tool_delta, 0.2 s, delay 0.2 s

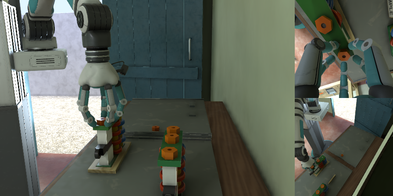R -125 205 695, 0 100 1, -1 1 -100, 46, tips 0 -32 147, 29 -10 147, 18 25 147, -18 25 147, -29 -9 147. Base. Camera 358, -1 22 98, 100 3 0

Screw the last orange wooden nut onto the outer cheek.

R500500489499500500499t500501500i500500500m500500500r499501500l500500500 B500500500
